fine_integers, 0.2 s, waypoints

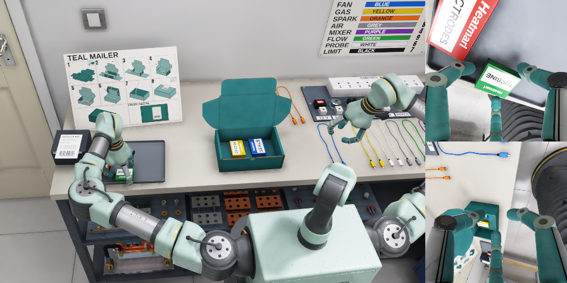R 444 -250 1051, 25 25 -94, -85 51 -9, 40, tips 0 -28 147, 24 14 147, -24 14 146. L 508 471 847, -1 -7 -100, 82 -57 4, 74, tips 0 45 146, 39 -22 146, -39 -23 146. Base. Camera -416 333 1977, 67 -13 -73, -14 -99 4
44360,-25036,105065,-13979,24158,1267,3959,0,-2779,14661,2423,1389,14672,-2396,1385,14633,50823,47069,84657,27293,14245,-614,7390,0,4496,14604,3908,-2245,14609,-3870,-2261,14617,0,0,0

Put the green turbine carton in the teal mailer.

44360,-24988,105079,-13978,24156,1270,3961,0,-2666,14653,2413,1380,14660,-2342,1338,14662,50827,47076,84658,27292,14246,-615,6455,0,3746,14704,3258,-1845,14709,-3220,-1861,14717,1,-8,4
